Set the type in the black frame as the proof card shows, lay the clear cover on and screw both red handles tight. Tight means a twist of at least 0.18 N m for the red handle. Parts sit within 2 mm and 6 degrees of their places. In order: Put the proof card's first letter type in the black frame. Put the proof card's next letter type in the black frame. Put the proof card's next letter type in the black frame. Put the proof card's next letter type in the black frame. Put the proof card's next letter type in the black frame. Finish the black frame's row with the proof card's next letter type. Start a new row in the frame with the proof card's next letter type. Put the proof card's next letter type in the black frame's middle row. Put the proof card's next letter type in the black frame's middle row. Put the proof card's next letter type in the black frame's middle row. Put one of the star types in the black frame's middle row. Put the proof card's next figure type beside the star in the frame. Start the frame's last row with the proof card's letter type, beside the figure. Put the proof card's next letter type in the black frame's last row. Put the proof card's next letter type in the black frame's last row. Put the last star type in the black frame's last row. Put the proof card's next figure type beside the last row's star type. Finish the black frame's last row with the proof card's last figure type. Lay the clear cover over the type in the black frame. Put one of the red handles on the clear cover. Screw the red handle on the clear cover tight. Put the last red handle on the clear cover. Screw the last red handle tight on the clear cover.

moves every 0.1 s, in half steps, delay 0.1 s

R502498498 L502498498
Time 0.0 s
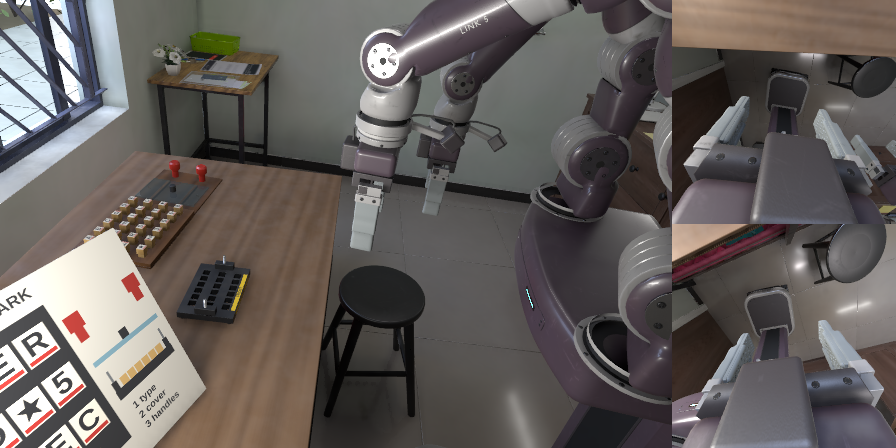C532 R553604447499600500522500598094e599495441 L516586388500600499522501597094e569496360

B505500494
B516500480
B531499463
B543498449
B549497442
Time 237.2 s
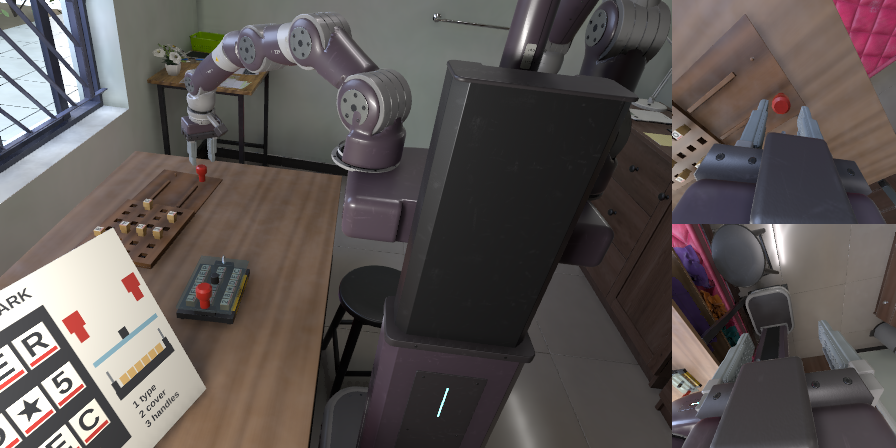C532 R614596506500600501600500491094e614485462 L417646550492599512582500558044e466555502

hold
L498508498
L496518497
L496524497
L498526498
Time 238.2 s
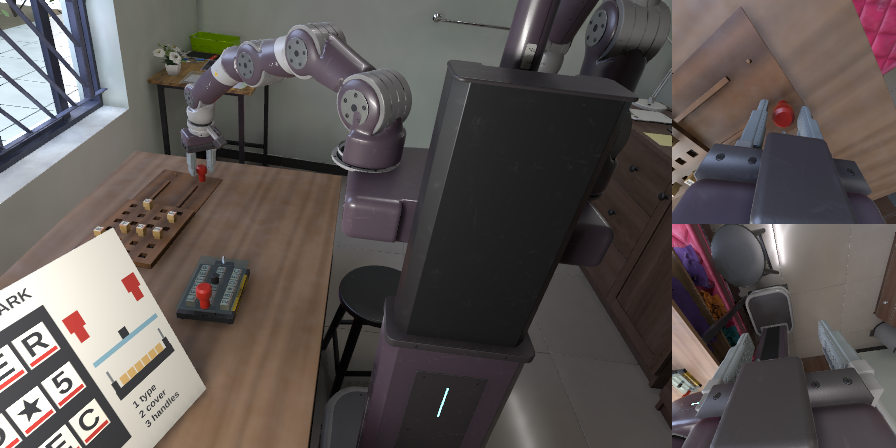C532 R614596506500600501600500491094e614485462 L416655550492599511581500558044e465563503

L500496498500500500479
L502496498
hold
hold
L502494498
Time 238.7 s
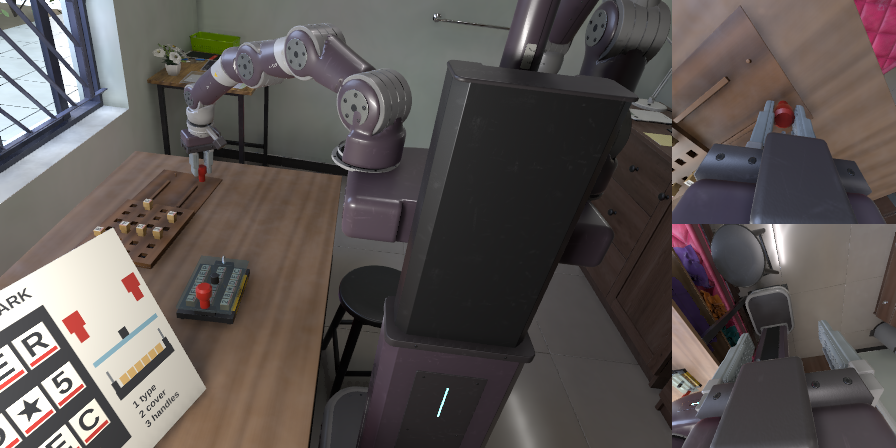C532 R614596506500600501600500491094e614485462 L416655550492599511581500558029e465563503

L502480498502500502493
L500462498502500502504
L503442496
L503432494498498498500
L508444481498486498500
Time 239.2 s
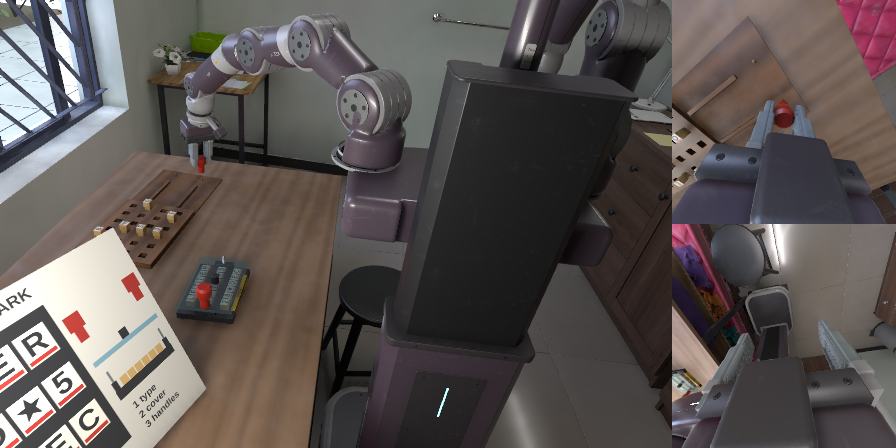C532 R614596506500600501600500491094e614485462 L416644550491599512581500559029e466553502

L511462463500468500500
L520480437500442500500
L529492410498420498500
L538496387498408498500
L542498374498404498500
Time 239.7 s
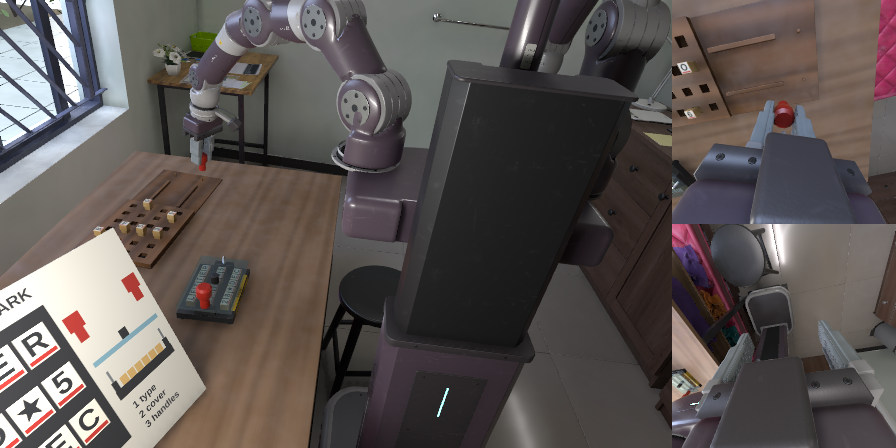C532 R614596506500600501600500491094e614485462 L423639530486599506535499594029e471537493

L545498370498404498500
L545498368498404498500
L546498366496404499500
L548498367496404499500
L547498369498402498500
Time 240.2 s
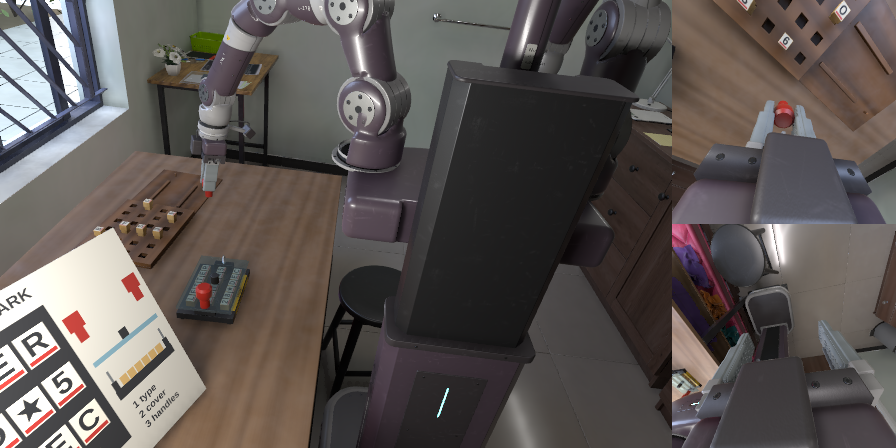C532 R614596506500600501600500491094e614485463 L434639499487599495456499590029e475528482

L547500369498402498500
L549500369498404500500
Re500498500 L549498373498404500500e522492437
L544498384496402497500e517494440
L540498398496404497500e510496447
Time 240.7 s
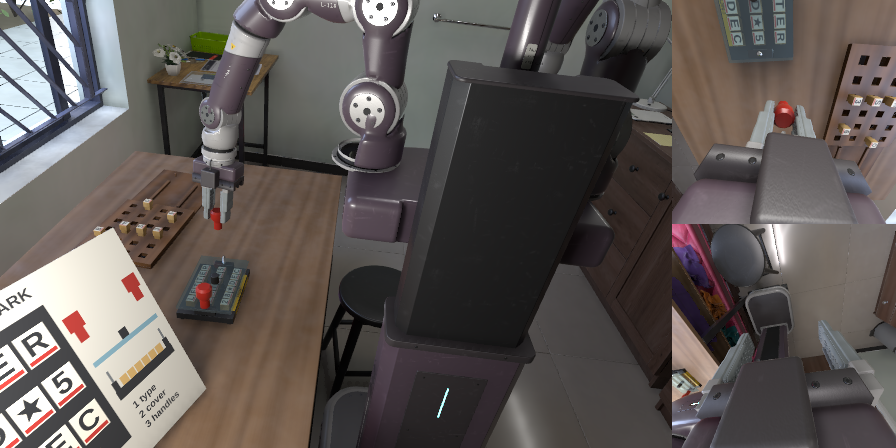C532 R614596506500600501600500491094e614485463 L446639464497599488402499520029e481522464

Re500498500 L533500421496406499500e508500459
L523500443498414500500e502502468
L515504466498436500500e497506481
Re500500498 L507510483498460500500e496512491
L503506494498482500500
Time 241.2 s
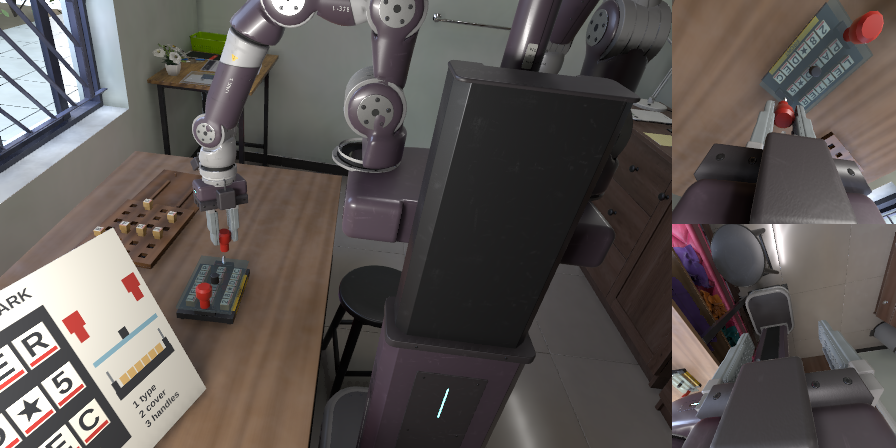C532 R614596506500600501600500491094e614485463 L453641448507599488415500447029e482523453

hold
hold
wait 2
L500500498
hold
L500498498
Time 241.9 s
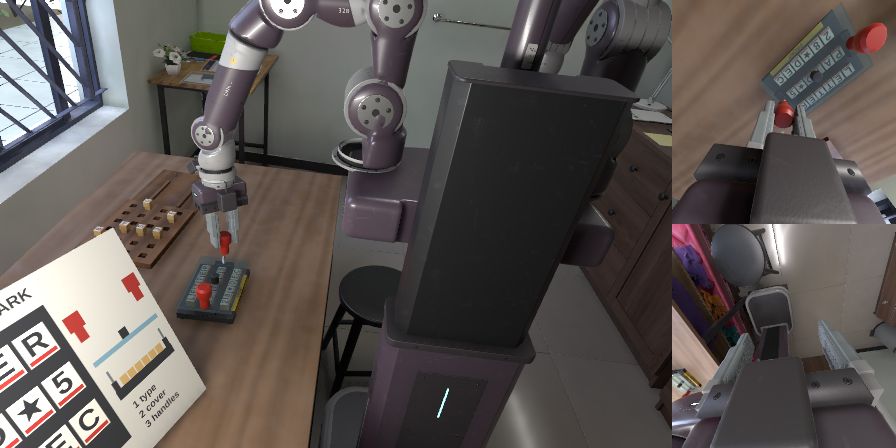C532 R614596506500600501600500491094e614485463 L453641448508599488416500445029e482524453

hold
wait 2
L502500500
hold
L502502500
hold
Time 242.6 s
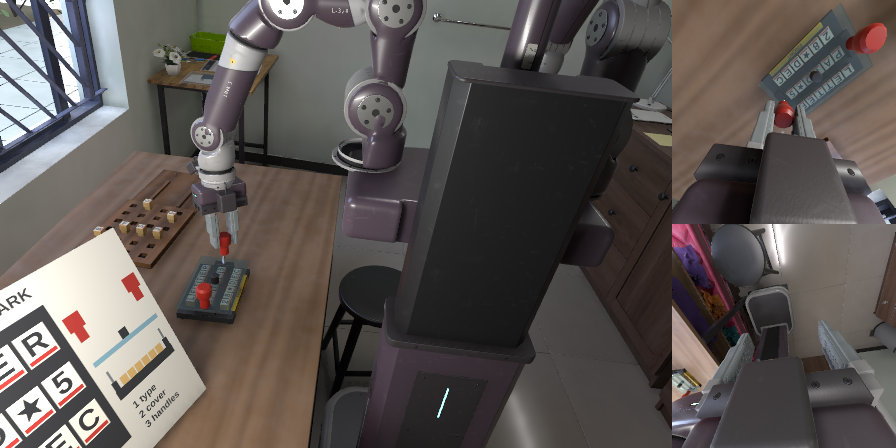C532 R614596506500600501600500491094e614485463 L453641448507599488416500445029e482524453

hold
L500500500502500500500
hold
hold
hold
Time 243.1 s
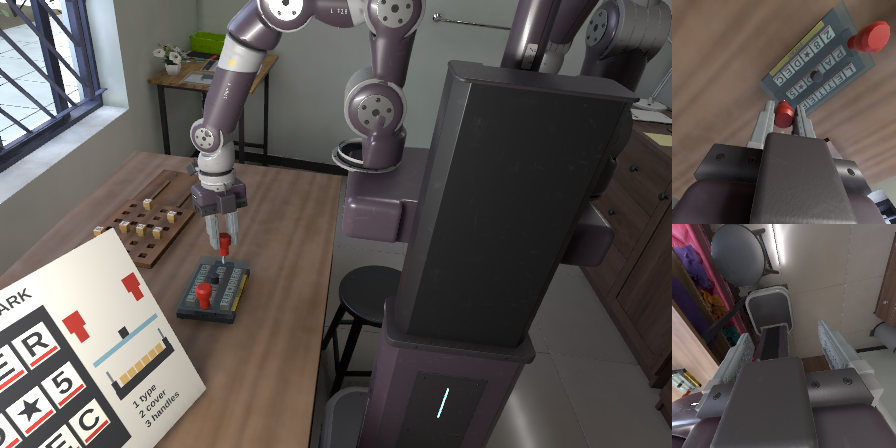C532 R614596506500600501600500491094e614485463 L453642448507599489416500445029e481524453

hold
L500498500
hold
L500500500
L500502500
L500504500
L500506500
L502508500
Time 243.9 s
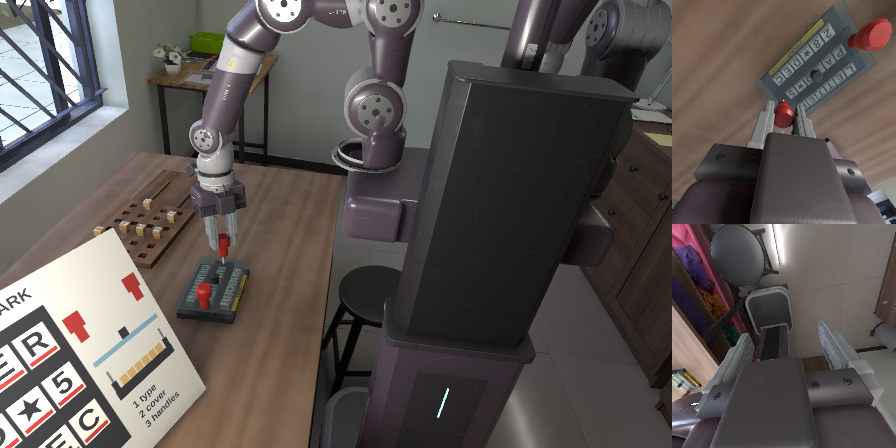C532 R614596506500600501600500491094e614485463 L453643448508599489416500445029e481525453

L502510500
L500510500
L502508500
L502510500
L502510500
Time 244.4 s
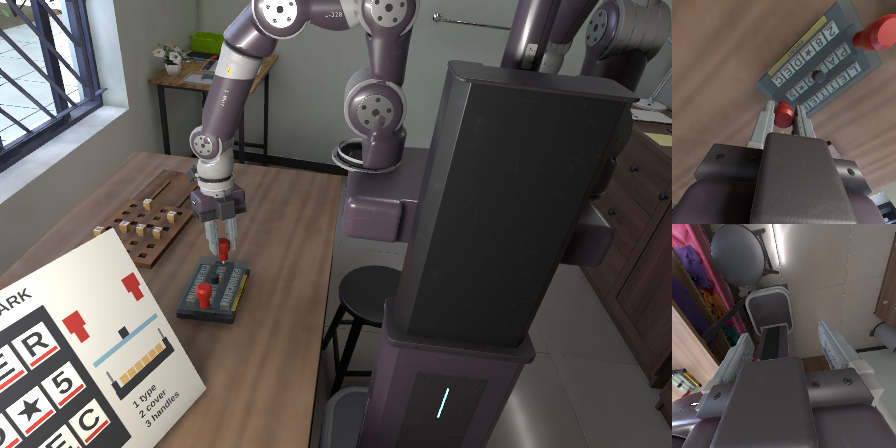C532 R614596506500600501600500491094e614485463 L452646448507599489416500445029e479527453

L502498500
hold
hold
hold
hold
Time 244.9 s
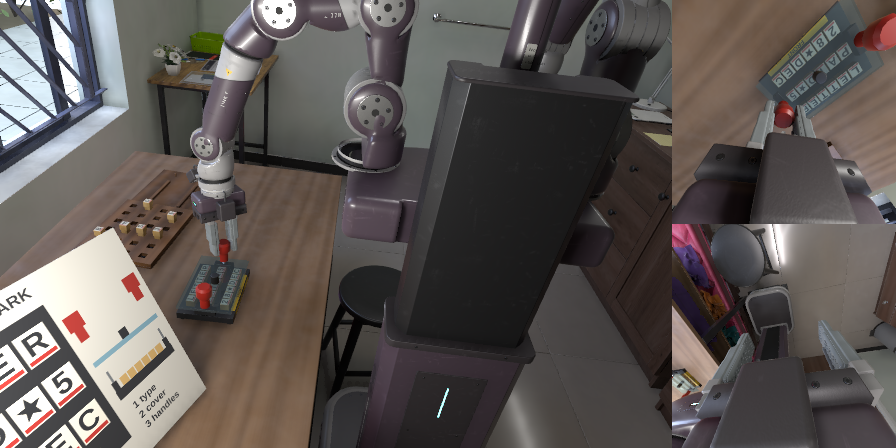C532 R614596506500600501600500491094e614485463 L453646448507599489416500445029e479527453

L500498500500500500510
L500498500500500500508
hold
hold
hold
L502498500504486503500
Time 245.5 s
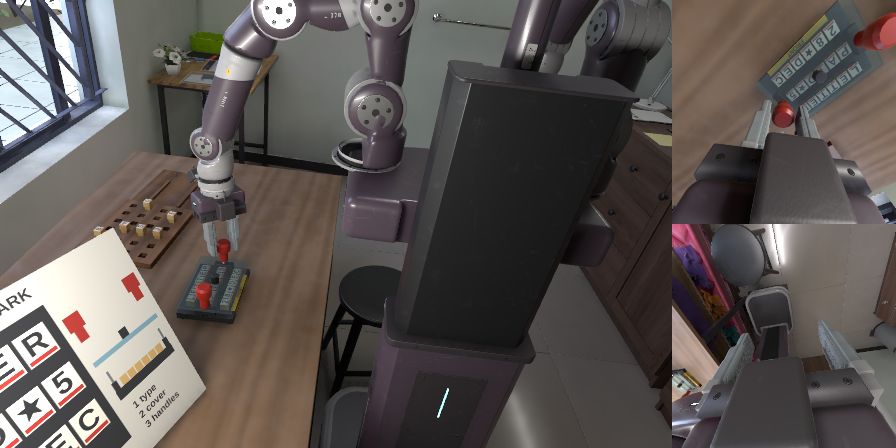C532 R614596506500600501600500491094e614485463 L452646448507599489416500445037e479527453

L502498500507468505500
L500498500509456508500
L500496500509454508500
L500496500507454507500
Re498500500 L500496502506456509500e501490492
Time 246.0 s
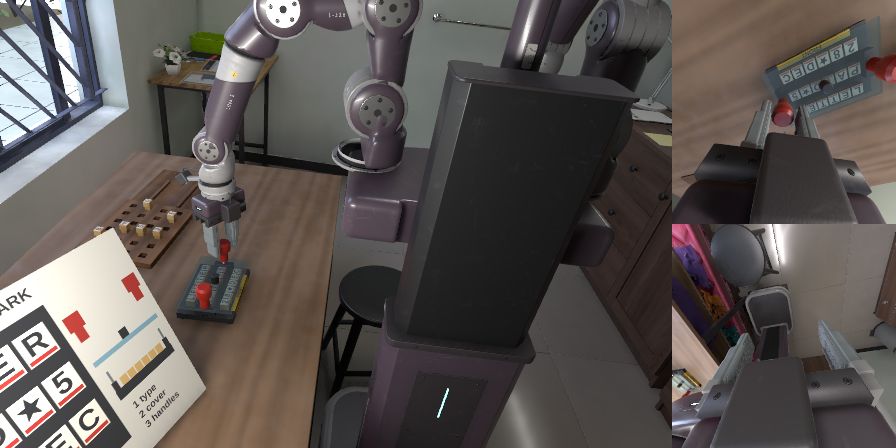C532 R614596506500600501600500491094e614485463 L452646448504600497439500421037e480526451

L500498500505468507500
hold
hold
L502498500500500502487
hold
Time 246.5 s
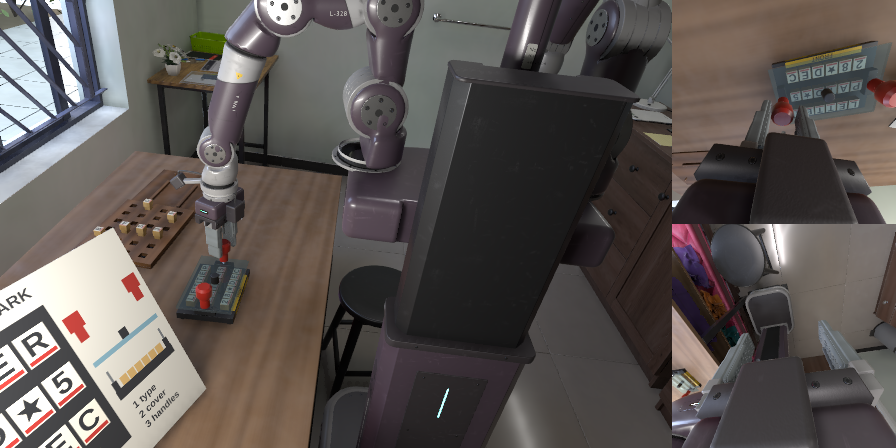C532 R614596506500600501600500491094e614485463 L452646448500600500455501411037e480525450

hold
hold
L500498500500502500500
L500498500500520500493
L500500500500546500504
L500500500500574500500
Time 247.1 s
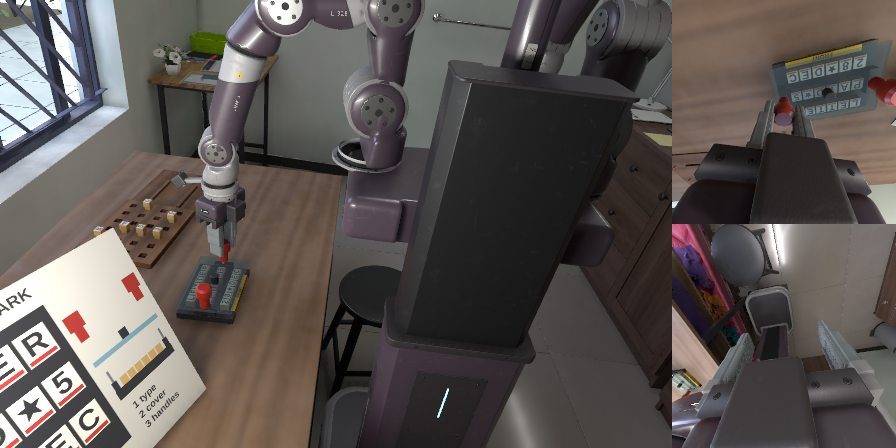C532 R614596506500600501600500491094e614485463 L452646449500600500450500413029e480525450

L500500500500596500500
L500500500500606500500
L500500500500610502500
L500500500500610502500
L500500500500610500500
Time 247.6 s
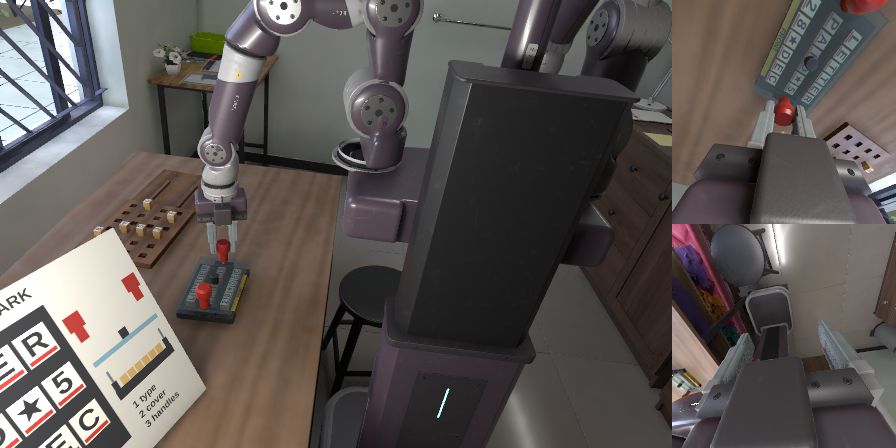C532 R614596506500600501600500491094e614485463 L452646449500600500401500484029e480525450

L500500500502610500500
L500500500502610500500
L500500500500608502500
L500500500502608502500
L500500500502610500500
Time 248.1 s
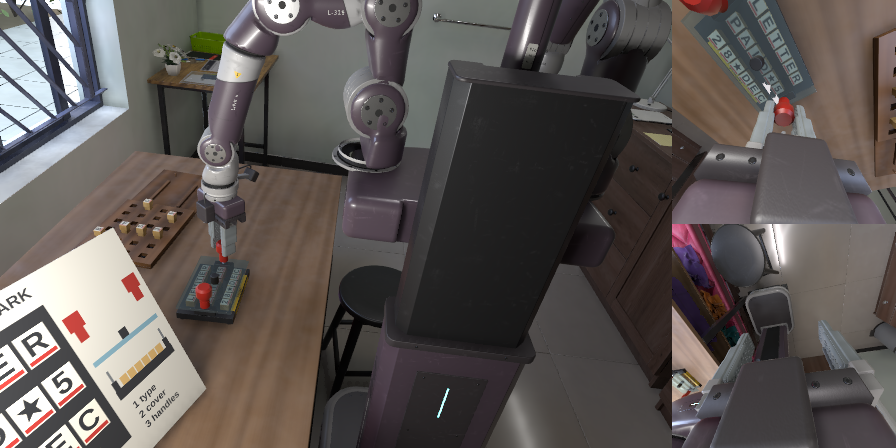C532 R614596506500600501600500491094e614485463 L452646449500600500436500577029e479525450

L500500500500610500500e504502499
L500500500502610500500
L500500500502610500500
L500500500500610500500
L500500500502610500500
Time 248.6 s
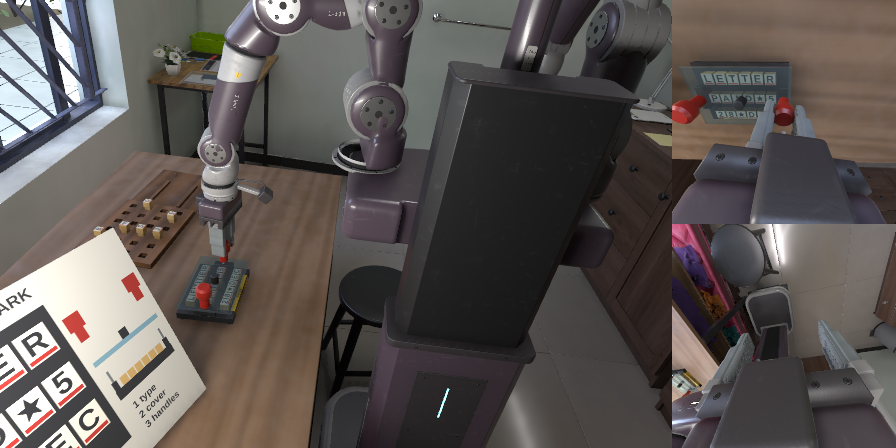C532 R614596506500600501600500491094e614485462 L452646449500600500544500590029e479525450

L500500500502610500500
L500500500500610500500
Re500498500 L500500500500610500500e506504499
L500500500502610500500
L500500500502608500500
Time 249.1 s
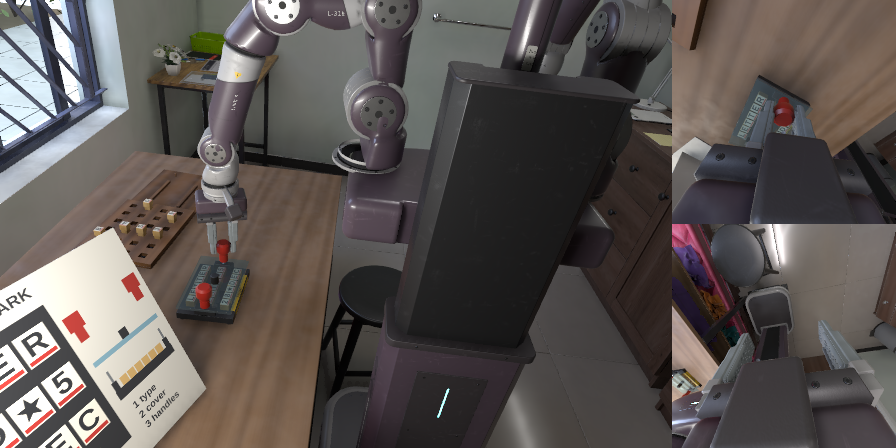C532 R614596506500600501600500491094e614485462 L452646449500600500600500507029e480525450

L500500500502608500500
L500500500500598500500
L500500500500580500500
L500500500502550500500
L500500500500520500500
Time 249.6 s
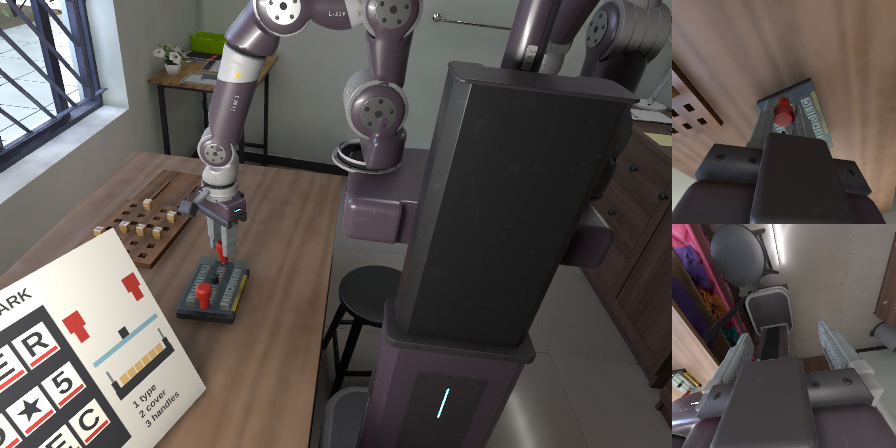C532 R614596506500600501600500491094e614485462 L452646449501600500573499431029e479525450

hold
hold
L500500500500500502510
L500500500500500500508
hold
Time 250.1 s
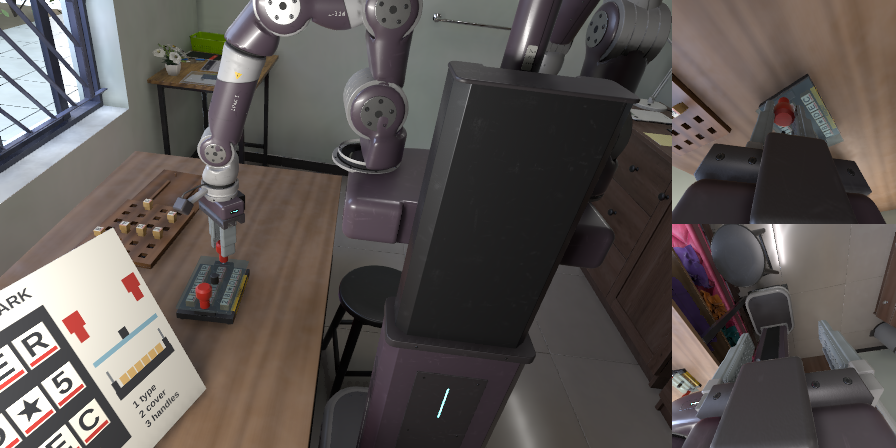C532 R614596506500600501600500491094e614485462 L452646449500600500566500425031e480525450

hold
hold
L502498498500466502500
L502498498500420502500
L502498500500396500500
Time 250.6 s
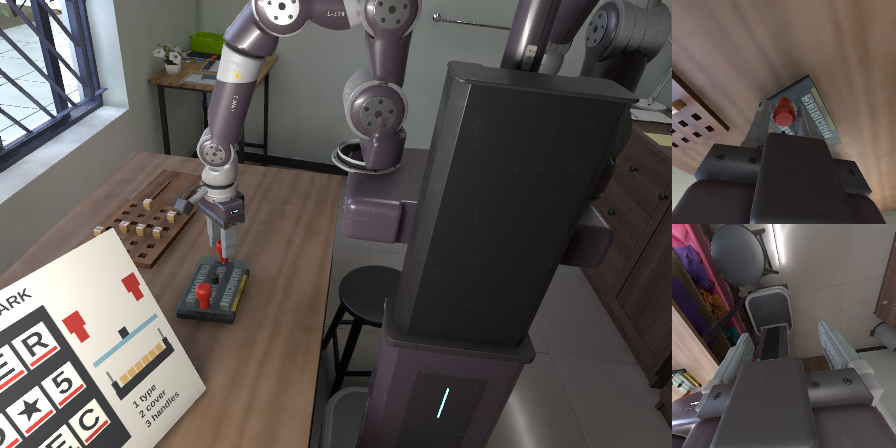C532 R614596506500600501600500491094e614485462 L452646448500600500573500432037e479525450

Re500498500 L502498500500390498500e504502501
L502500500500388500500
L500498500500388500500
L502498500500388500500
L502498500500388500500
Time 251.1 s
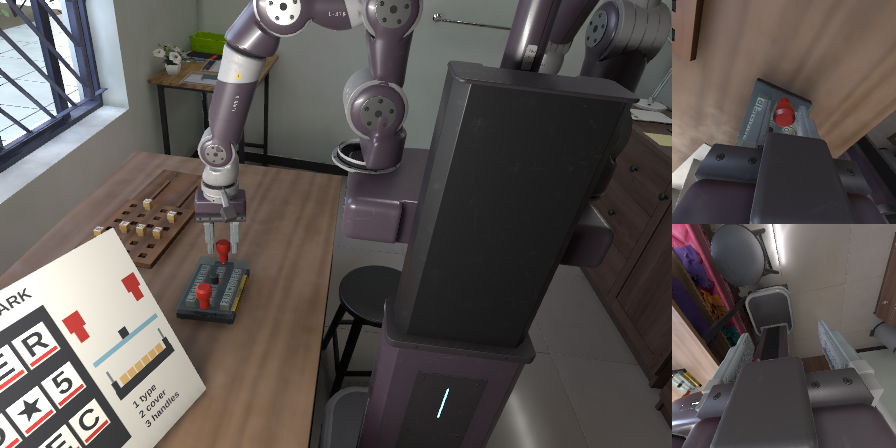C532 R614596506500600501600500491094e614485462 L452646448500600500592500538037e479525450

L502500500500388500500
Re500498500 L502500500500388498500e504504499
L502498500500390498500
L500498500500390500500
L500498500500388500500
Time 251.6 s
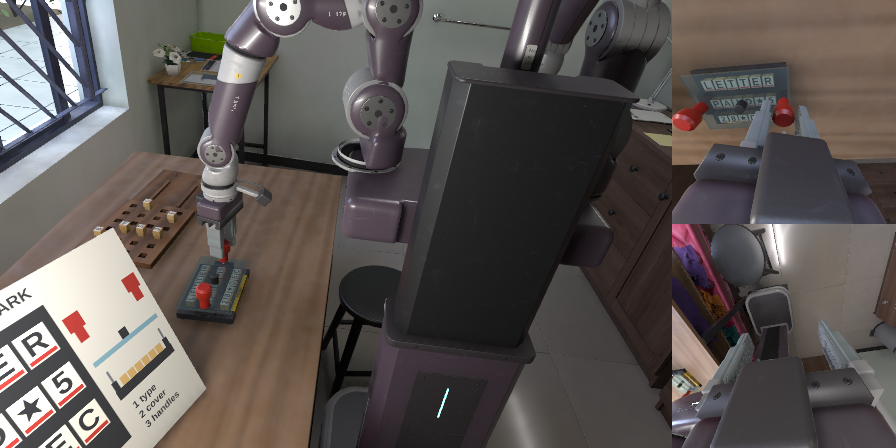C532 R614596506500600501600500491094e614485462 L452646449501600500523500597037e480525450

L502498498500388500500
L502498498500388500500
Re500498500 L502500500500388500500e504502501
L502500500500390500500
L500498500500390500500
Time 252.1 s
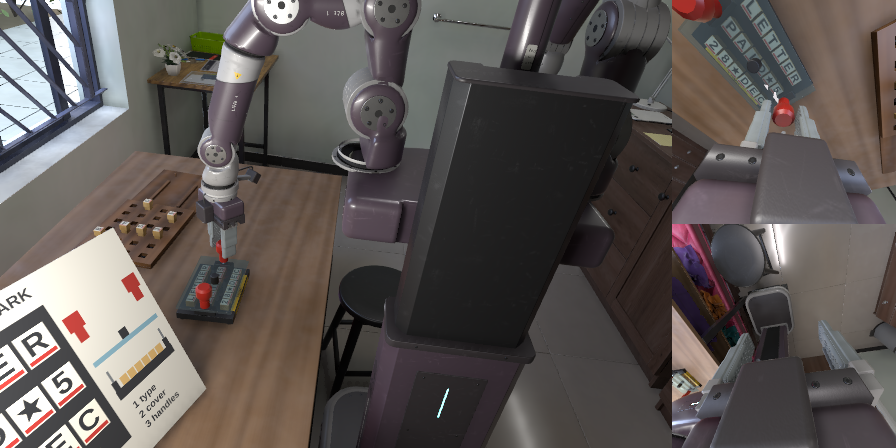C532 R614596506500600501600500491094e614485463 L452646448500600500426500567037e479525450

L502498500500388500500
L502498500500388500500e502500500
L500498500500388500500
L500498500500388500500
Re500498500 L502498500500388500500e502502500
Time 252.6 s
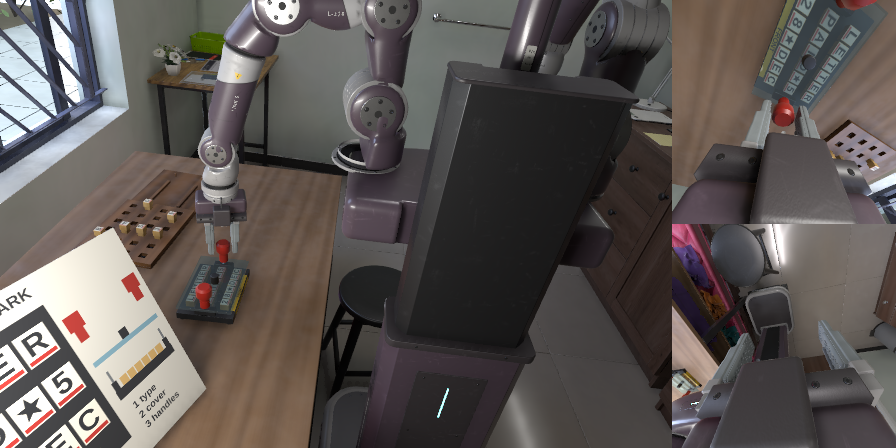C532 R614596506500600501600500491094e614485462 L452646448500600500409500458037e479525450

L502500500500390500500
L502498500500422500500
L502498500500468500500
hold
hold
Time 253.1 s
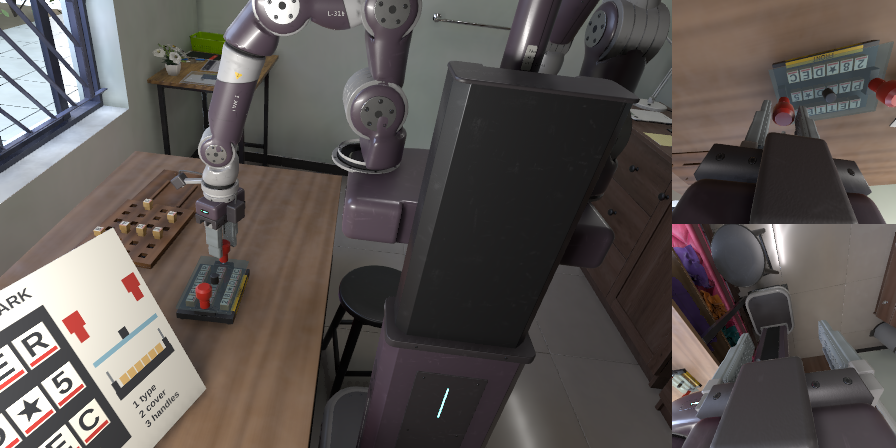C532 R614596506500600501600500491094e614485462 L452646449500600500455500411037e479525450

L500498498500502500486
hold
hold
hold
L500498500500500500493
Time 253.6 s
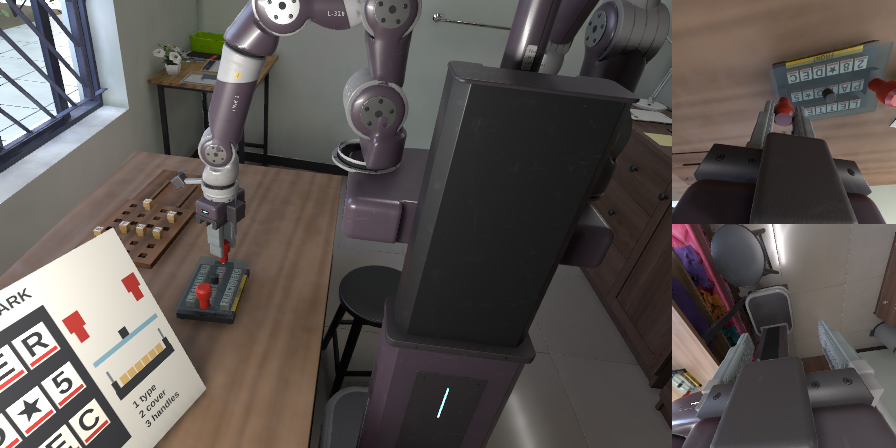C532 R614596506500600501600500491094e614485462 L452646449500600500455500411029e479525450

L500498500500520500504
L500498500500546500500
L500498500500574500500
L500498500500596500500
L500498498500606500500
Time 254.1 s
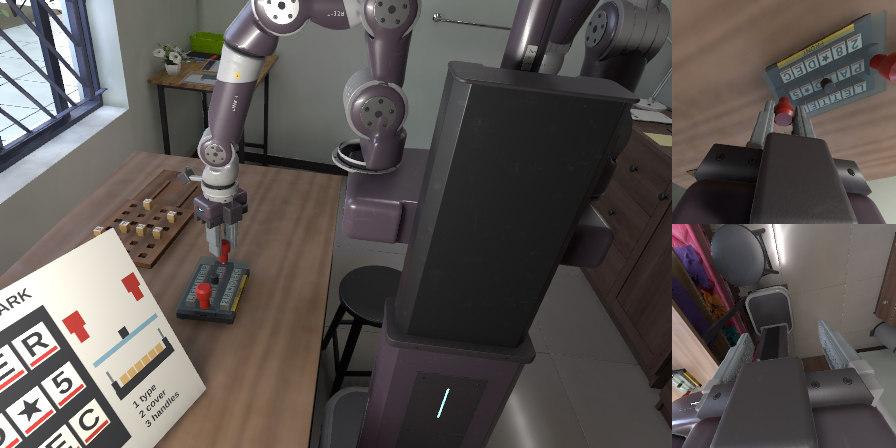C532 R614596506500600501600500491094e614485462 L452646449500600500422500437029e479525450

Re500498500 L500500498500610500500e506502499
L500500498500610500500
L500500498502608500500
L500500500502608500500
L500500500500610500500
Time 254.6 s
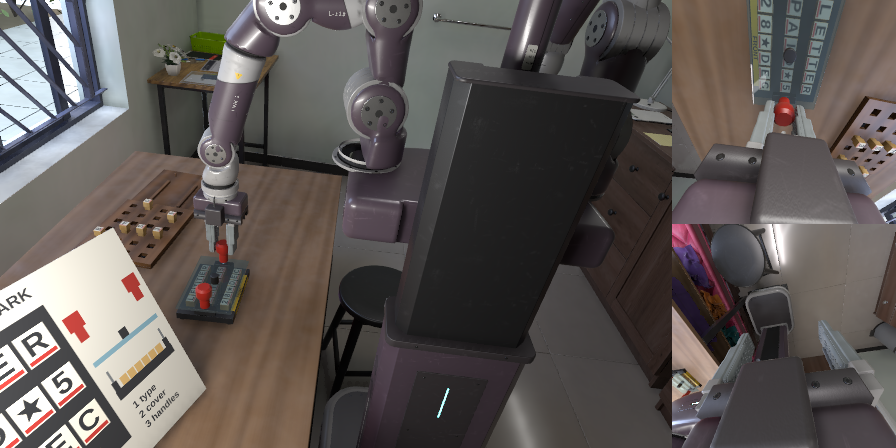C532 R614596506500600501600500491094e614485463 L452646449500600500403500525029e479525450

L500500500500610502500
L500500500502610500500
L500500500502610500500
L500500500502610502500
L500500500502610500500
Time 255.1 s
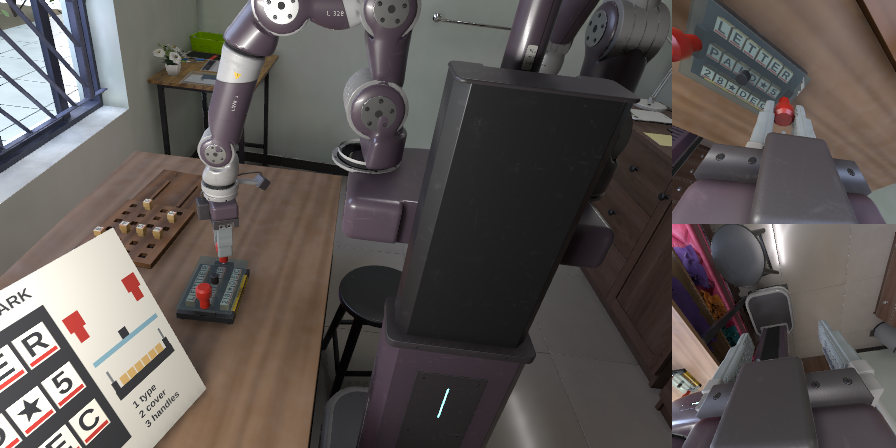C532 R614596506500600501600500491094e614485463 L452646449501600500483500599029e479525450

Re500498500 L500500500502608500500e506504499
L500500500502608500500
L500500500502610500500
L500500500502610500500
L500500500502610500500
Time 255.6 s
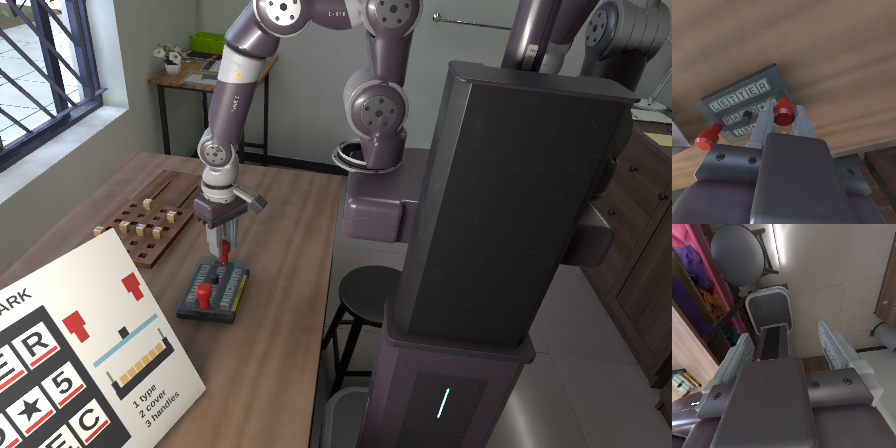C532 R614596506500600501600500491094e614485463 L452646448501600500570500572029e479526450

L500500500502610500500
L500500500502610500500
L500500500502610500500
L500500500502608500500
L500500500500596500500
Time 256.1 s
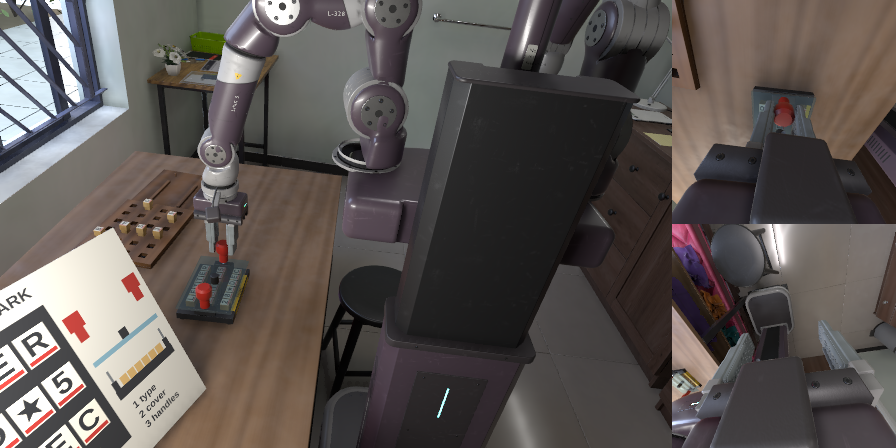C532 R614596506500600501600500491094e614485463 L452646448500600500594500466029e479525450

L500500500500580500500
L500500500502552500500
hold
L500500500500504500500
hold
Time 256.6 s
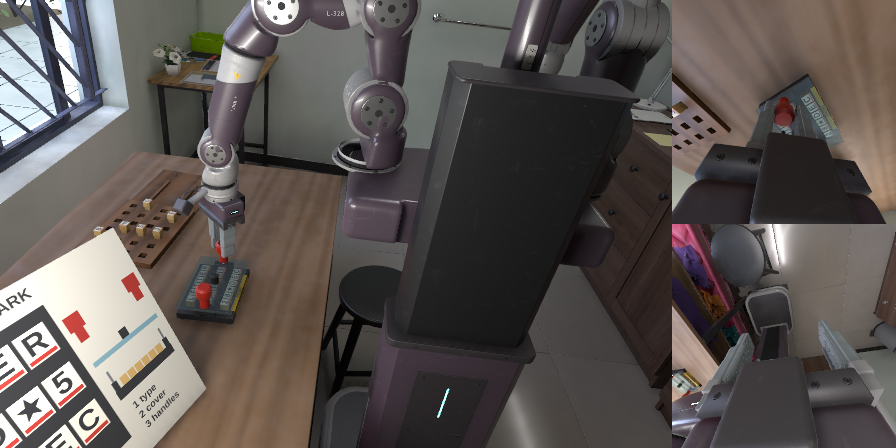C532 R614596506500600501600500491094e614485463 L452646448500600500566500425029e479525450

hold
L500500500500500500510
L500500500500500500508
hold
L502498500
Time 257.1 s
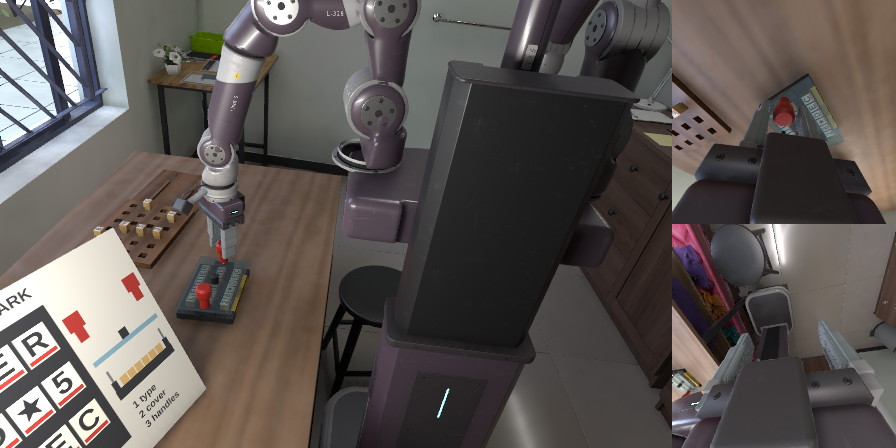C532 R614596506500600501600500491094e614485463 L452646448501600500566499425037e479525450

L502498500500498500500
L502498500500466500500e506500499
L502498500500420500500
L502498498500396500500
L500498498500390500500
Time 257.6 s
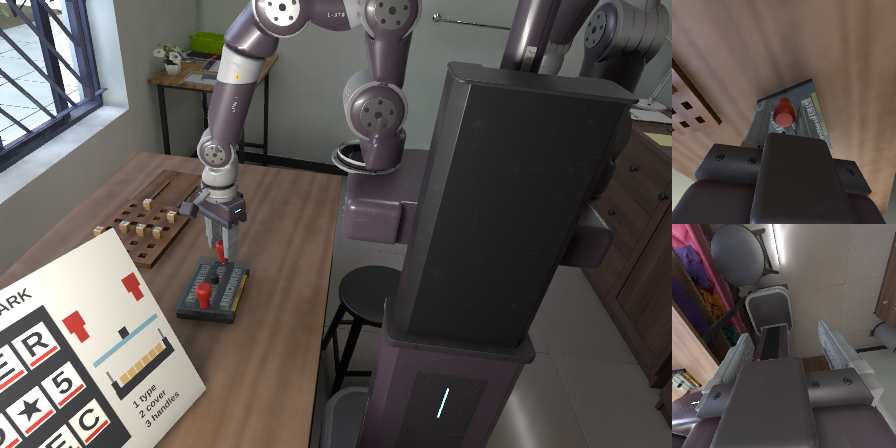C532 R614596506500600501600500491094e614485462 L452646449501600500585499447037e479526450

L502500500500388500500
Re500498500 L502500500500388500500e504502501
L502498500500388500500
L502498500500388500500
L502498500500388498500
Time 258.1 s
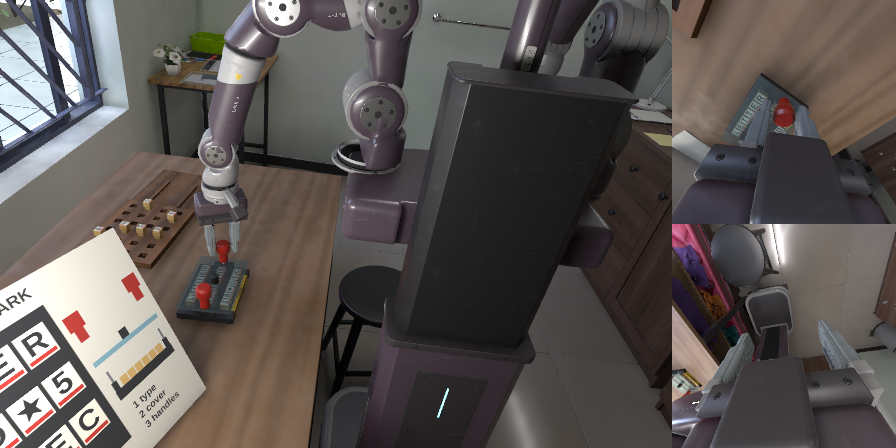C532 R614596506500600501600500491094e614485462 L452646448500600500588500548037e480525450

Re500498500 L502498500500388498500e502502500
L502500500500390500500
L500500500500390500500
L500498500500388500500
Re500498500 L502498500500388500500e504500501
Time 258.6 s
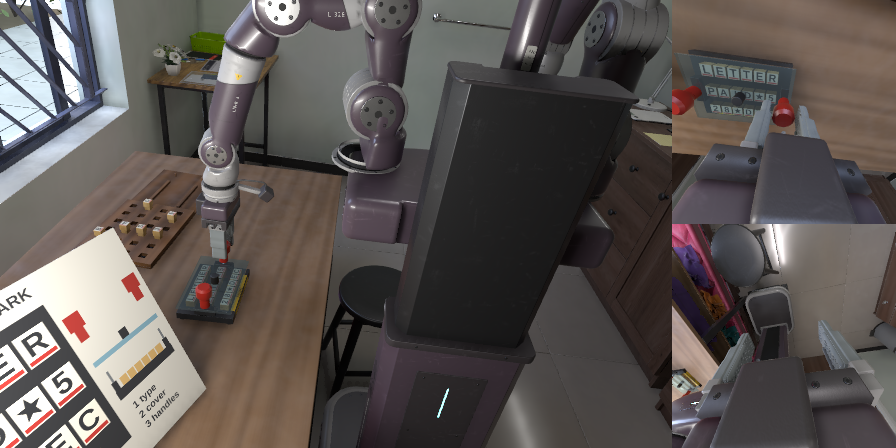C532 R614596506500600501600500491094e614485462 L452646449500600500502500600037e479525450

L502498500500388498500
L502498498500388498500
L502498498500388500500
Re500498500 L500498500500388500500e504502501
L502500500500390500500
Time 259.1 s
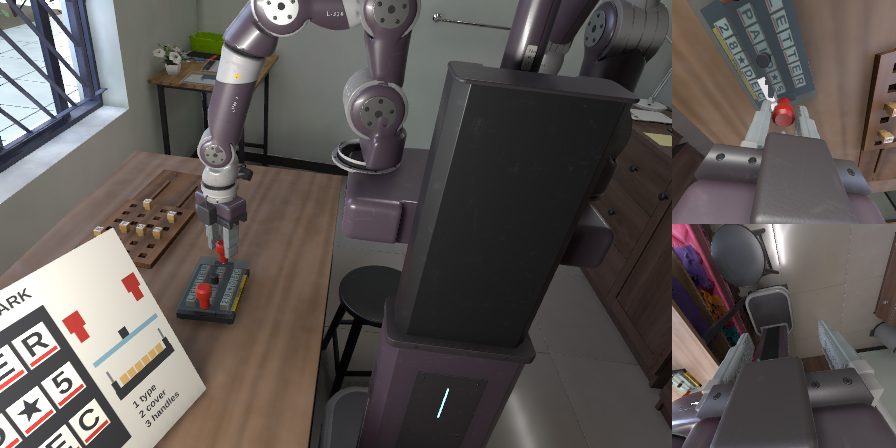C532 R614596506500600501600500491094e614485463 L452646448500600500408500540037e479525450

L502500500498390500500
L502498500498388500500
L500498500500388500500
L500498500500388500500e502500498
L502498500500390500500
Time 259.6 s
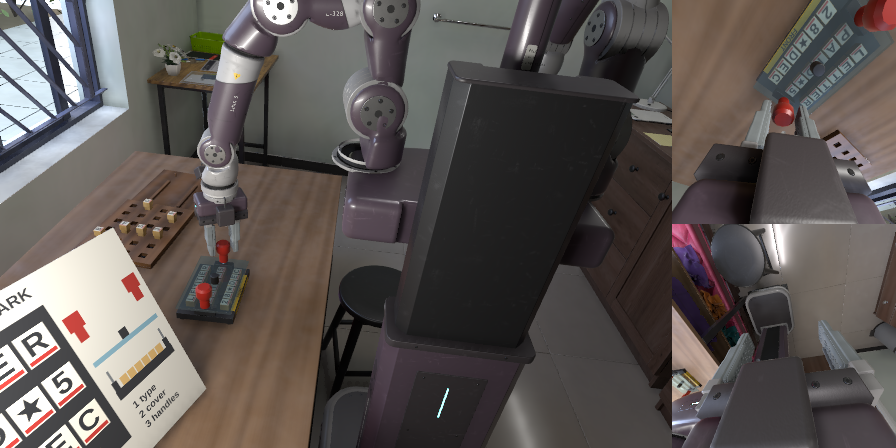C532 R614596506500600501600500491094e614485463 L452646448501600500420501440037e479525450

L502498500500422500500
L502498500500468500500
hold
hold
L502500498500500500487
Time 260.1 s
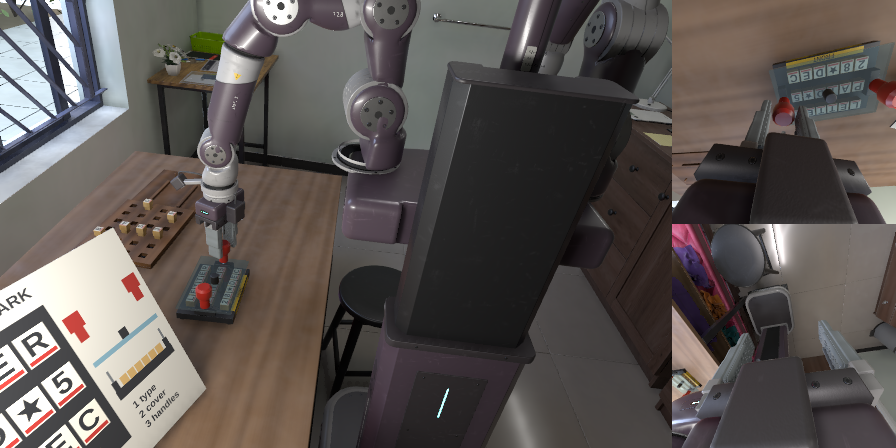C532 R614596506500600501600500491094e614485462 L452646449501600500455501411037e479525450

hold
L500498500
hold
L500498500500510502493
L500498500500534502504
L500498500500560500500
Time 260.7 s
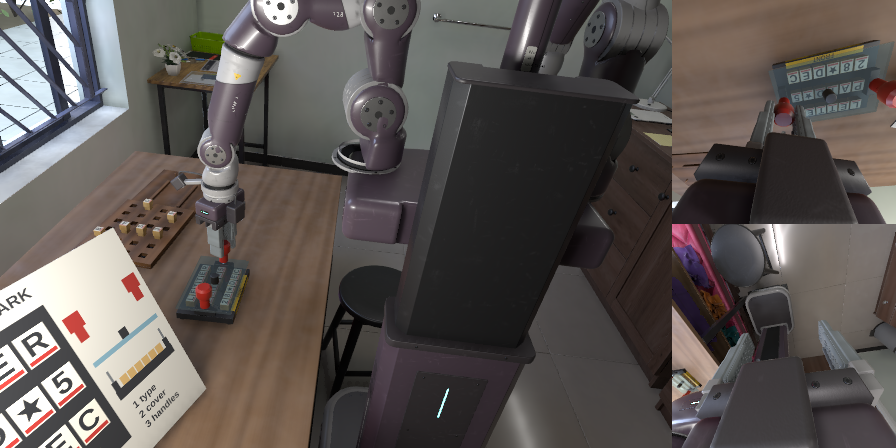C532 R614596506500600501600500491094e614485462 L452646449500600500453500412029e479525450

L500498500500586500500
L500498500500602502500
Re500498500 L500498500502608502500e506502499
L500498500502610500500
L500498500500610502500
